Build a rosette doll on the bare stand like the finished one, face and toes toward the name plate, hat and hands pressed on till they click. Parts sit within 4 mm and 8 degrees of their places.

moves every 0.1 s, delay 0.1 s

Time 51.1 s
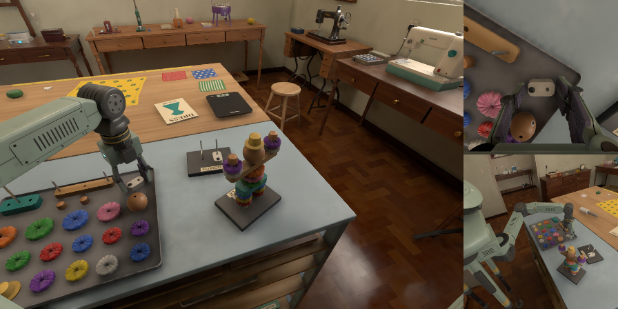C540 R425616358500600500567501574055e405554270

R500500500
R500500500500499500484
hold
hold
hold
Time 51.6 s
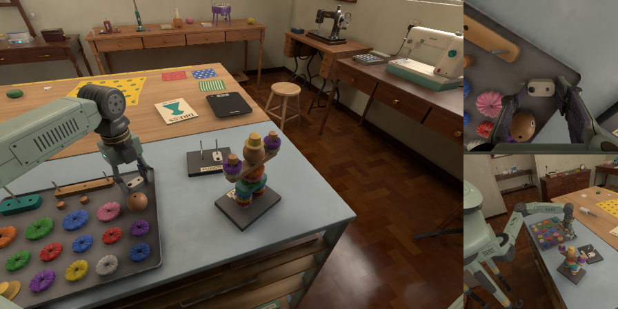C540 R425616357500600500566500575047e405554270

hold
hold
R500498500
R501487500500500500490
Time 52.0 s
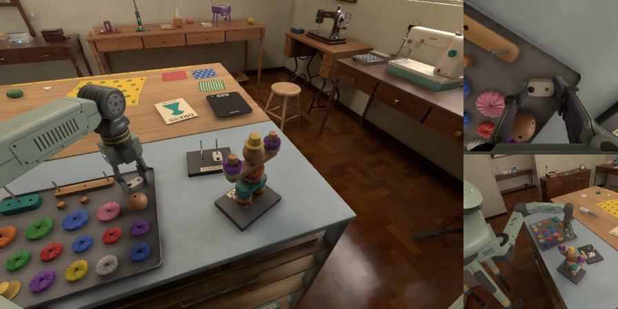C540 R425616357500600500567501575046e405554270

R503474502500499500500
R513462506500491500500
R525457511500482500500e511488516
R535458515500476500500e514489523
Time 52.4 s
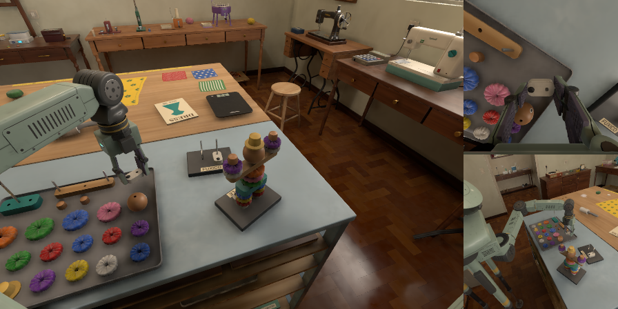C540 R429604359500600500559500580046e408548273

R542466518500473500500e518487527
R547475520500471500500e520492532
R552482522500470500500e523493534
R553492523500471500500e525493534
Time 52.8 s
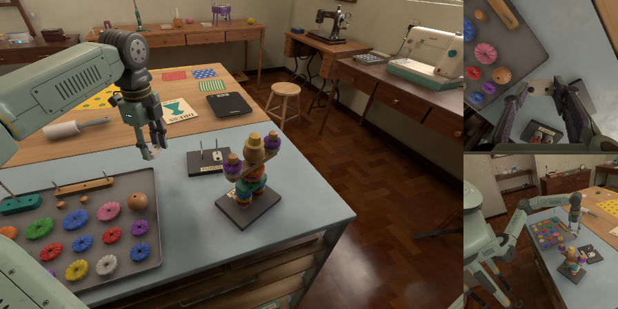C540 R447590367500600500523500597046e417543286

R553499524501472500500e524502536
R547504520501477499500e521507532
R540506517500483499500e520504525
R529505513500490500500e517501518
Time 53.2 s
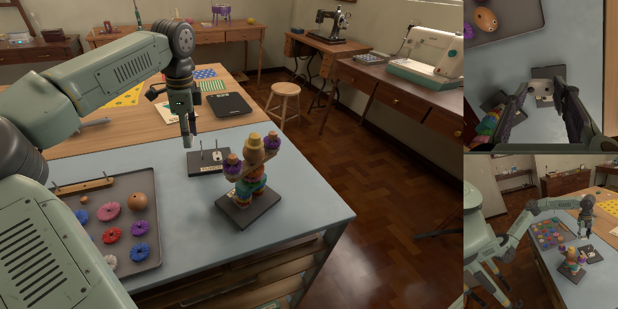C540 R469590376500600500485500599046e427544300

R519504509
R510503504
hold
R500500500
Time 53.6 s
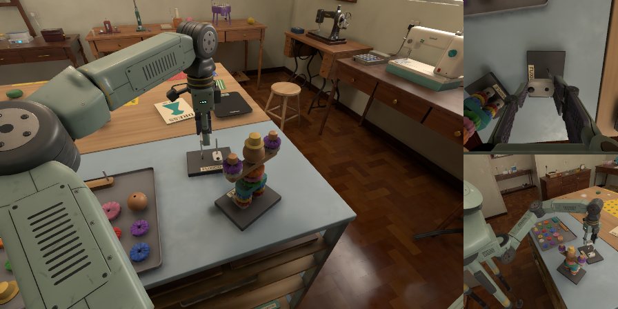C540 R476591379499600500480500598046e430544303

hold
hold
hold
hold
R492502502
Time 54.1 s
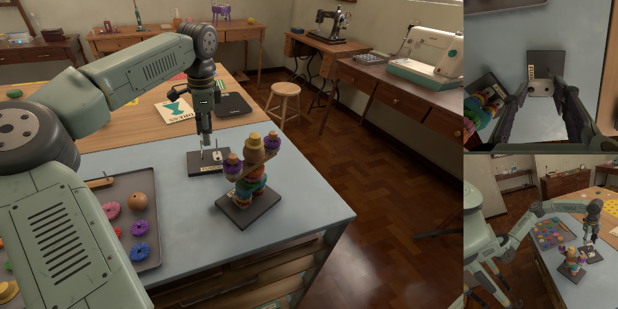C540 R476591379500600500480500598046e430544303

R486504505500500499500
R489506504
R496508502
R500511500
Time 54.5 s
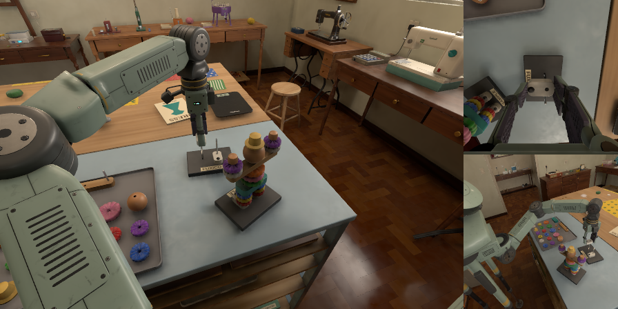C540 R472594381501600500480501598046e429546303

R500514500
R500521500
R500527500
R500529500
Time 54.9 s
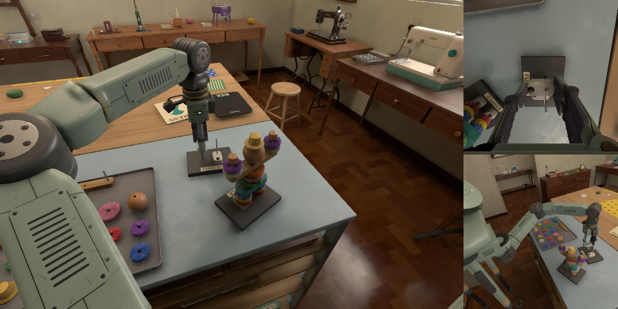C540 R472603381500600500480501598046e427550303

R500528500
R500523500
R500516500
R500508500
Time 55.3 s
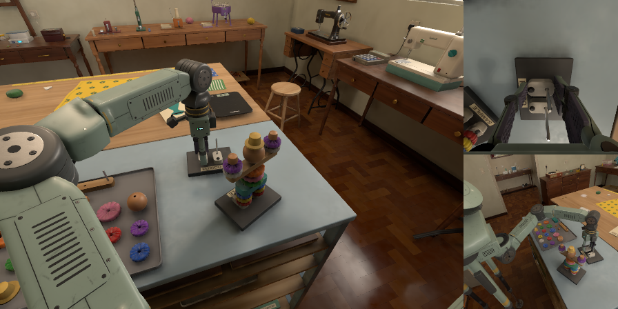C540 R472613381501600500480500598046e425554304

R500502500
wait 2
R500500500500500500510
R500500500500500500509
hold
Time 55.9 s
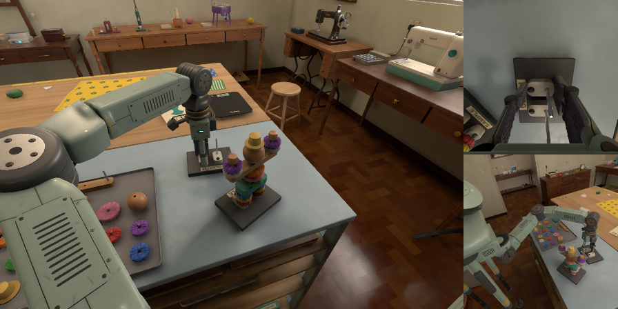C540 R472613381501600500480500598048e425554304

hold
R499495500
R498487499
R489483496
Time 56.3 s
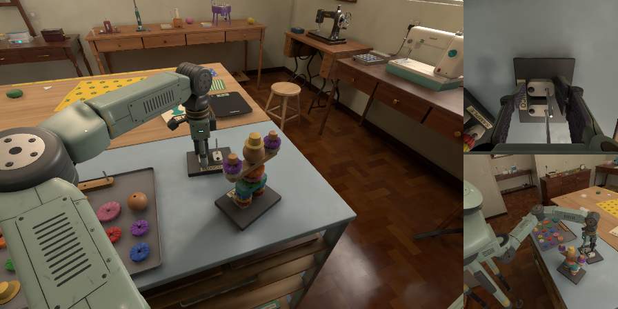C540 R472612381501600500480500598055e425553303

R474484490500499500500
R460487484500497500500
R449490480500495500500
R445492476500494500500e475499465
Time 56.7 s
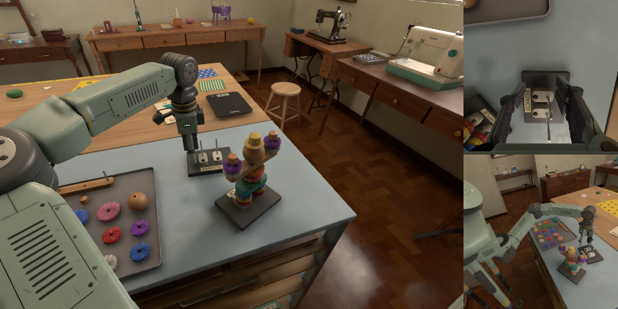C540 R459605376500600500477500597055e418550293

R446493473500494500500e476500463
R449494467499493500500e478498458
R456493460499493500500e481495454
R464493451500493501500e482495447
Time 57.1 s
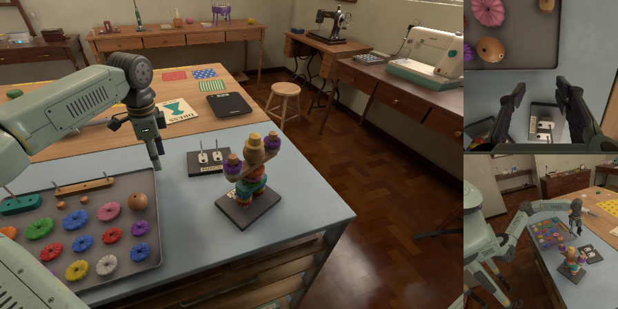C540 R436602363501600500468500595055e408549274

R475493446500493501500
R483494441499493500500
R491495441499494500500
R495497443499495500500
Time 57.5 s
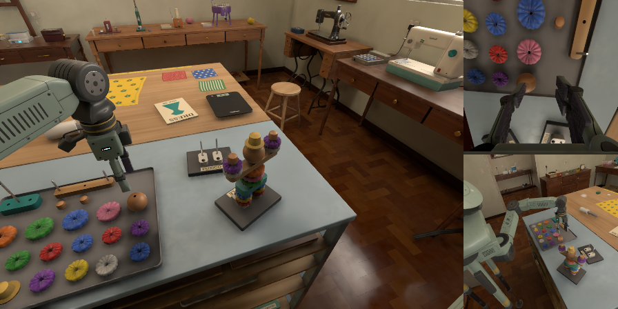C540 R426599339500600501458499591055e403547248

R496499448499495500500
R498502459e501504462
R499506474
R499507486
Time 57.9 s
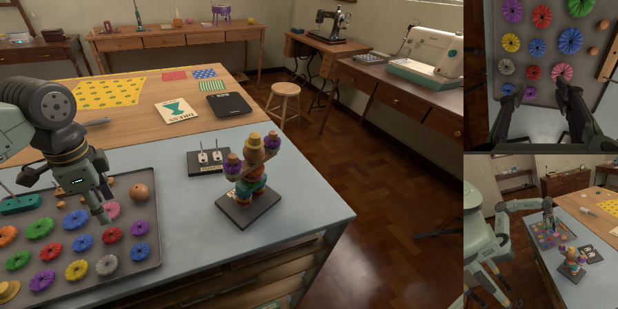C540 R425599319499600501453499588055e403548230

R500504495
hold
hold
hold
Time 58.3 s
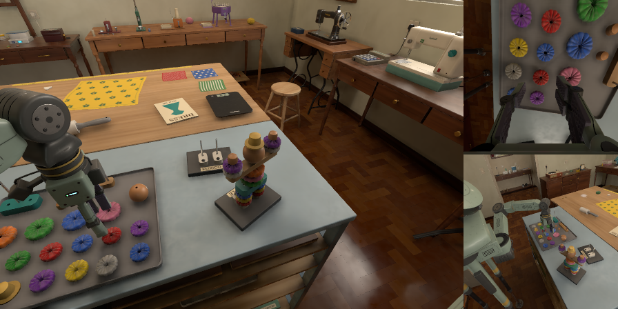C540 R425601317500600500453500588055e403549229

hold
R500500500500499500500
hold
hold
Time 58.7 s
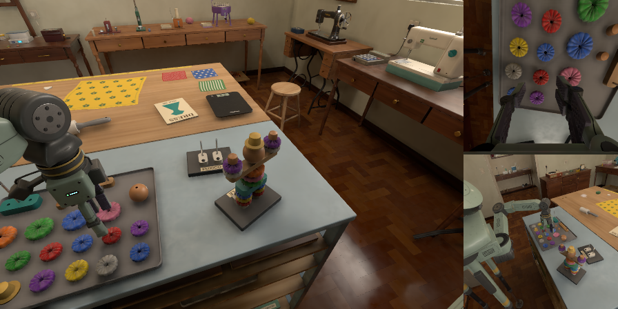C540 R425601317500600500452500588055e403549229

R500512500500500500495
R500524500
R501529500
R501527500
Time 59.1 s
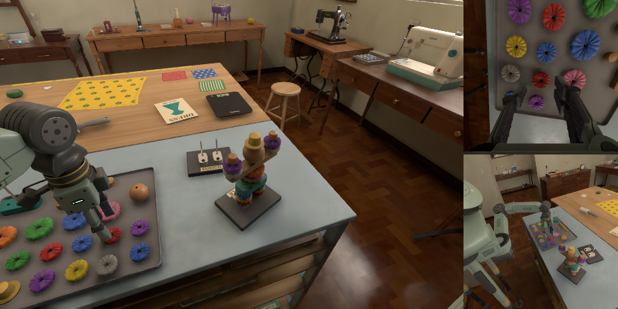C540 R425609317500600500452500588050e402552229

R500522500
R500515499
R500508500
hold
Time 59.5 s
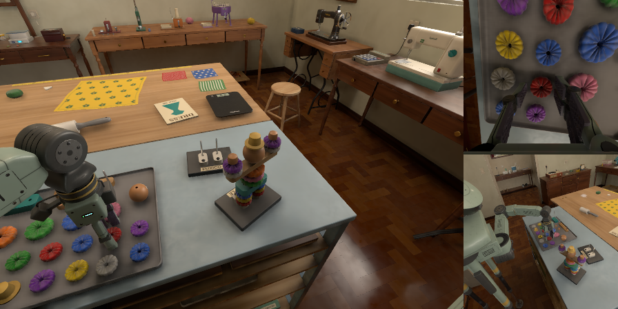C540 R425616317500600500452500588050e401554229

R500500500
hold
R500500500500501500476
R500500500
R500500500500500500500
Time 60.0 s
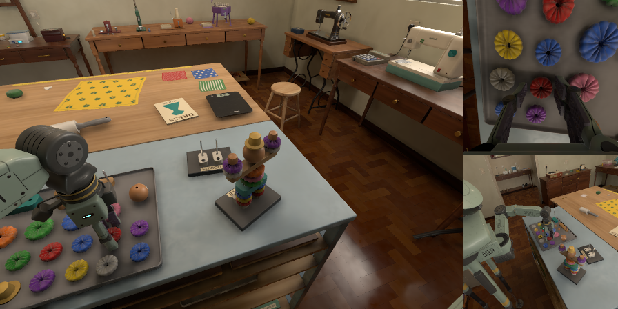C540 R425616317500600500453500588050e401555229

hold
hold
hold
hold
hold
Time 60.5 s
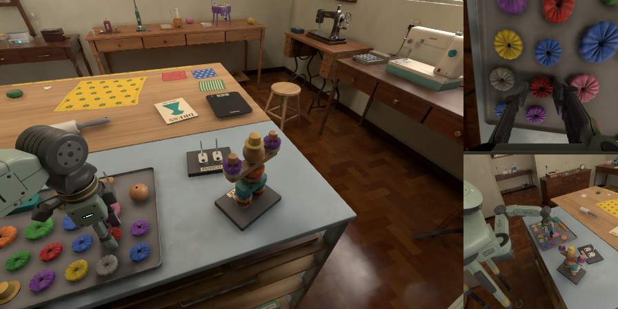C540 R425616317500600500453500588041e401555229

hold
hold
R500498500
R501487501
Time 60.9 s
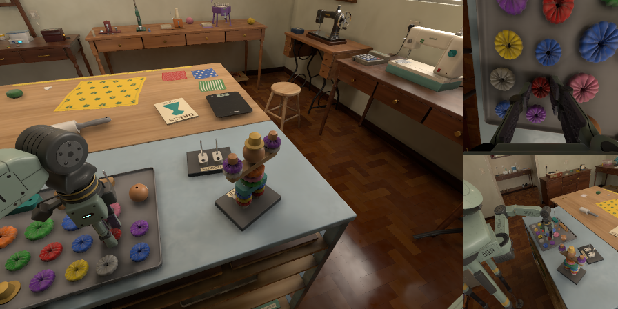C540 R425616317500600500453500588031e401554229

R504473504500501500500e502491505
R514464515500507500500
R524460526500514500500
R532465534500518500495
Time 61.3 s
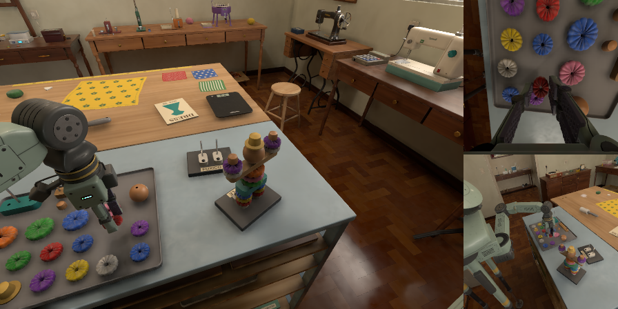C540 R430602323500600500462500593029e402549237

R537471538500520500500
R540476541500522500500
R540482542500522500500e511495557
R541487543500523500500
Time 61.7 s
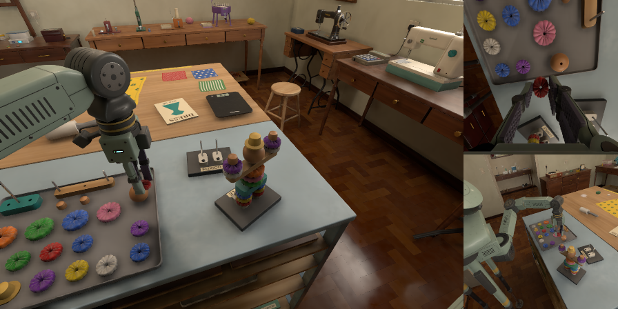C540 R449590342500600499497501600029e406544261

R542492544501523500500
R543496545501523500500
R543499545501523499500
R542502544501521499500
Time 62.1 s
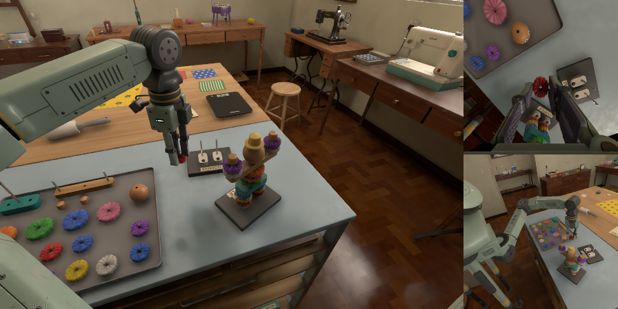C540 R465589359500600499528501596029e416543285

R541504543501520500500
R537506539501517500500
R531506533501512500500
R523505525501507500500
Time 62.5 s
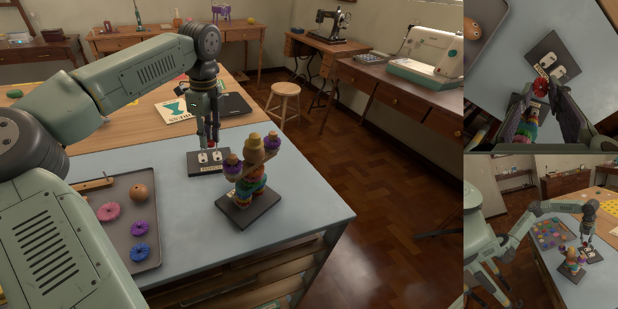C540 R483591377500600499552501585029e430546304

R515503517e515506516
R507502509
hold
R499501500501500500500
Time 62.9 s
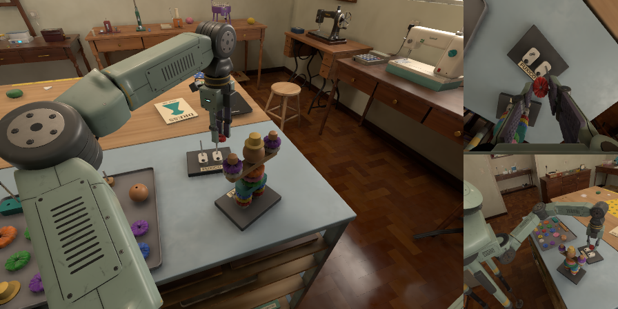C540 R486591380500600500553501585029e434547308

hold
R500500500
hold
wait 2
R495501509
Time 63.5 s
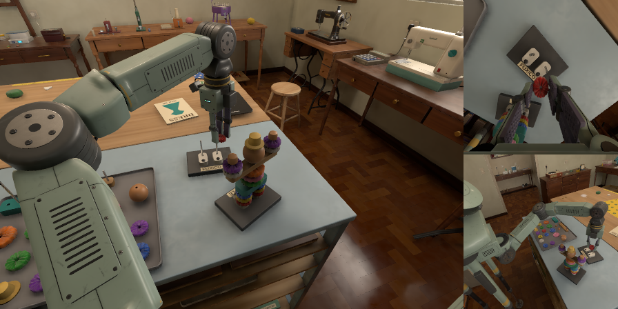C540 R486591381500600500553500585029e434547308

R491503517
R493505514
R497506507
R499506502
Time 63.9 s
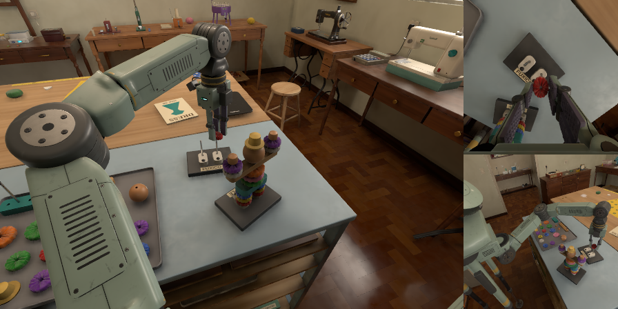C540 R483593385500600500553500585029e436549310

R500509500
R500515500
R500522500
R500532499
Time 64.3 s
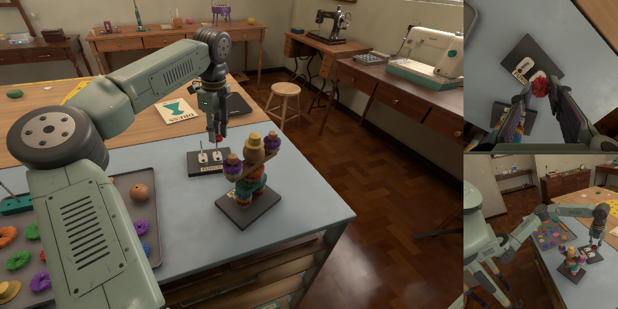C540 R483599386499600501553499585031e434551311

R500528499
R500520499500500499490
R500515499500500500490
R500508500
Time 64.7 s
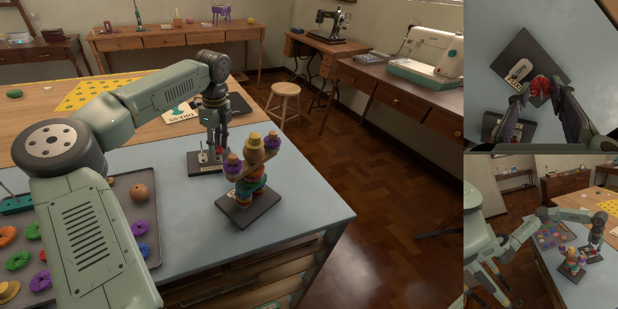C540 R483608386500600501553499585037e433555311

hold
R500500500
hold
hold
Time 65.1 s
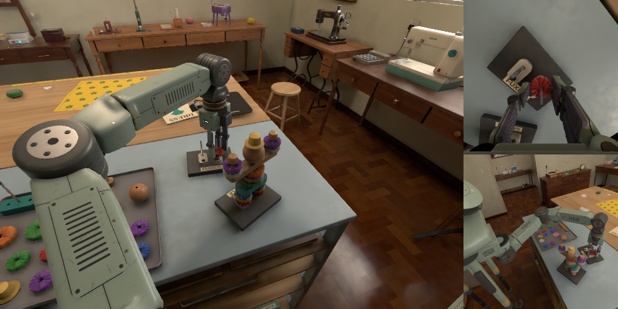C540 R483609386500600501553500585039e433556311

hold
R500500500500500500510
hold
hold
hold
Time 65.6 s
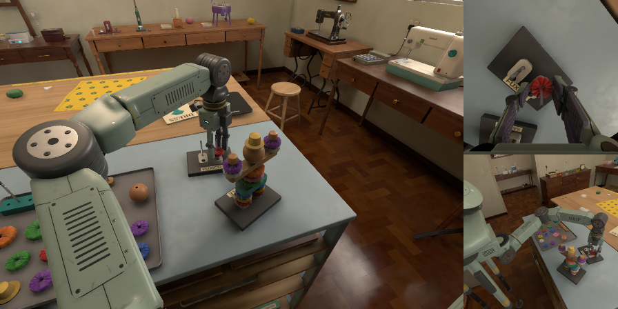C540 R483609386500600500553500585049e433556311

R500492500
R500478500
R500467500
R500462499
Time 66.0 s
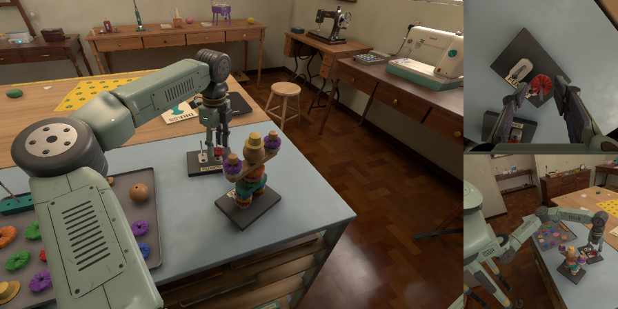C540 R483603386500600501553500585050e434552310

R494466494
R483474485
R469483474
R458490465e464498464
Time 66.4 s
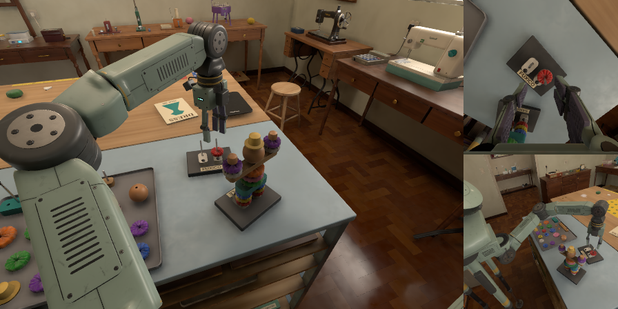C540 R478590381500600501553500585050e429546304

R453496460
R452501459
R451503458
R452505459
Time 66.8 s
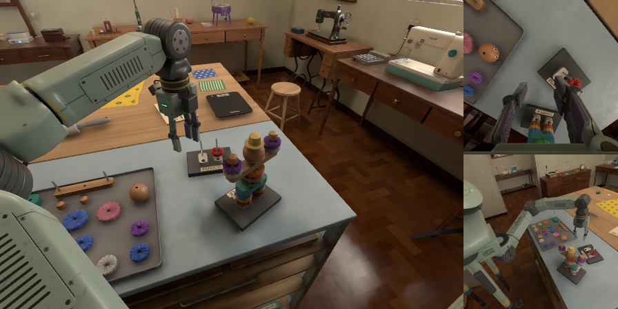C540 R458588364500600501553499585050e414547284

R451506458
R452507458
R451508457e480514450
R452507459
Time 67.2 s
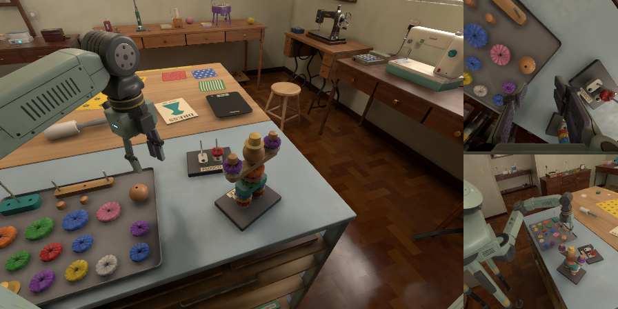C540 R437591346500600501553499585050e403551261

R452508460e490509450
R451508459e497498446
R453509459499500500500e500500449
R452509458
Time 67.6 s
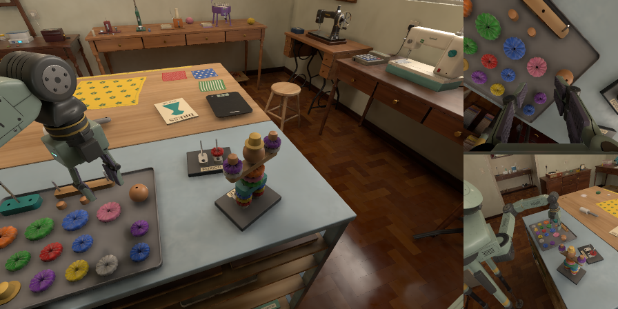C540 R416594328500600501553499585050e401553238

R455510461
R460510466e507497463
R468511472e508493471
R478509481
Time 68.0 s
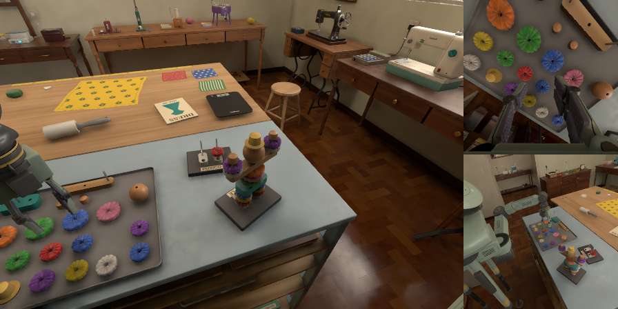C540 R398598312500600501553499585050e403555222

R487508490
hold
hold
hold
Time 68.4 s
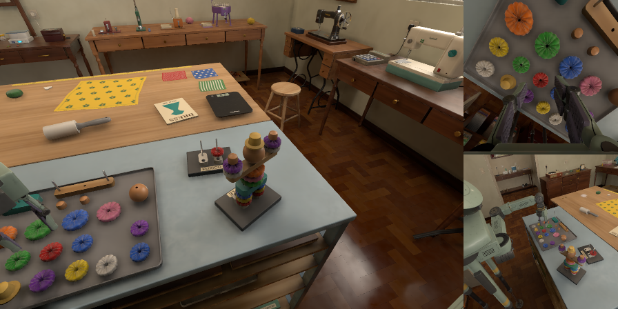C540 R394601308500600500553500585050e403556220

hold
hold
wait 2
R500512499
R499525498
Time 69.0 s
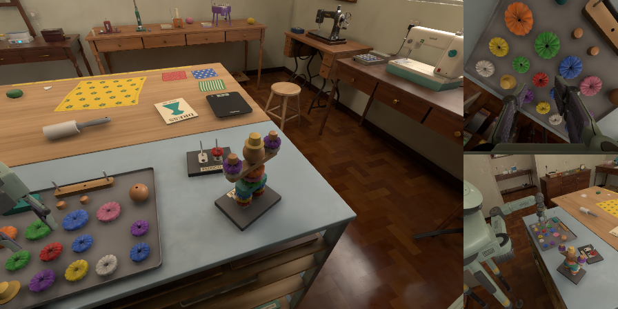C540 R394601308500600500553500585050e403557219

R499530499
R500528499
R501522500500500500500
R501516500
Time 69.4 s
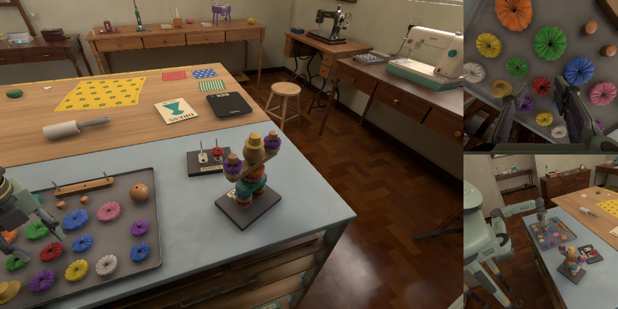C540 R393613308500600500553500585050e402562218

R500508501
hold
hold
R500500499500500500477
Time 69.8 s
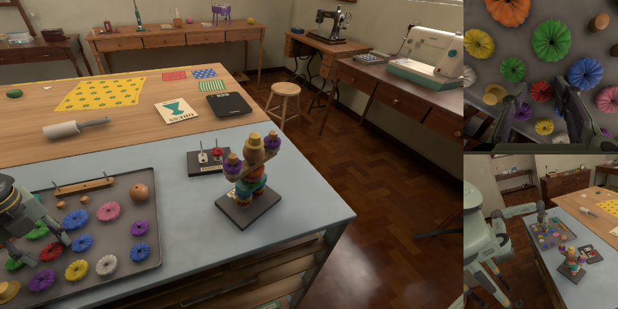C540 R394616308500600500553500585050e401563218

hold
R500500500
hold
hold
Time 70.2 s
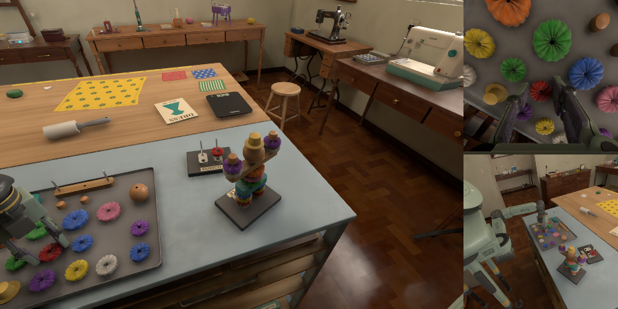C540 R394616308500600500553500585039e401563218

hold
R500498500
R502486501
R507472504500499500500
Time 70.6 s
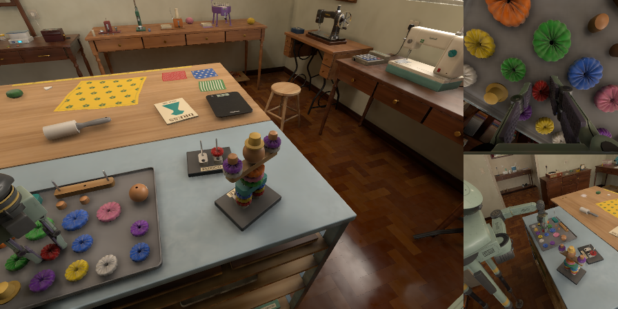C540 R394614308500600500553500585031e402562218

R521464512500498500500
R536463520500496500500
R546468526500495500495
R551474528500495500500
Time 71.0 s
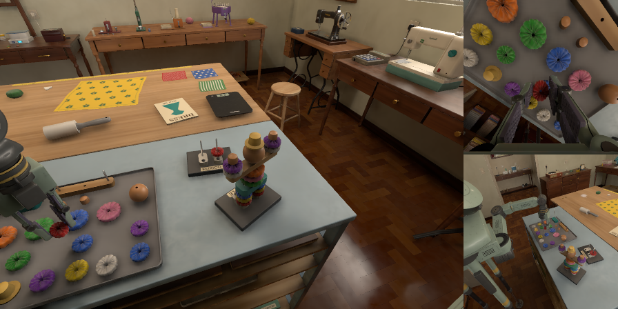C540 R407599316499600500548500588030e403551226

R554478531500494499500
R552482533500493499500e504481541
R551486537500493499500e501494551
R549490541500494500500e503499556
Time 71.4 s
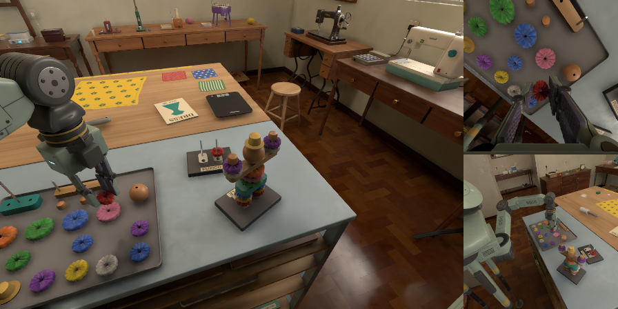C540 R430591330500600500539500592029e404544245

R547494544500494500500e509496557
R546496545501493500500e511503560
R545499547501493499500e514506560
R543502549501494499500e521501558
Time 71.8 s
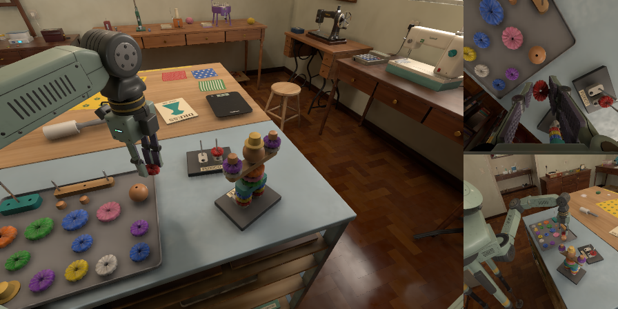C540 R453589352500600499529501596029e409544272

R540503549501494500500
R540503550501494500500
R535504547501496500500
R530505542501497500500
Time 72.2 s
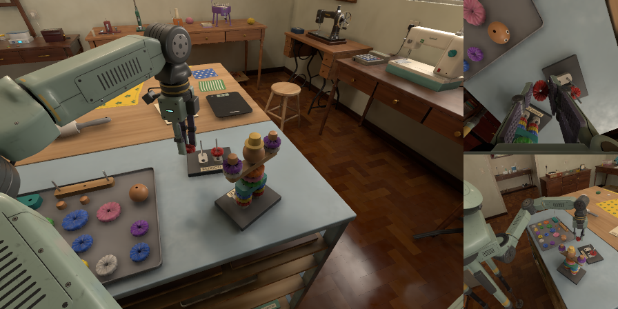C540 R468590370500600499523501597029e422543294

R522504532
R513503521502499500500
R505502510
hold
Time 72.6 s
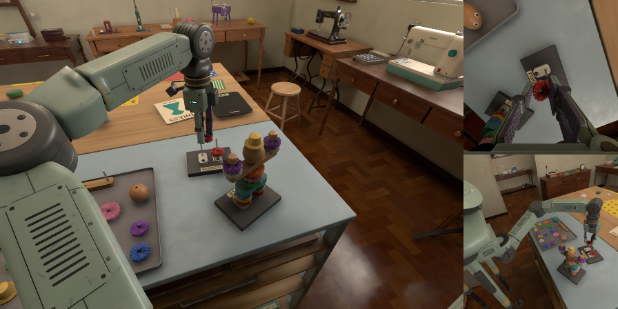C540 R475592380500600500521500598029e430544303

R499500501500500500500
hold
hold
hold
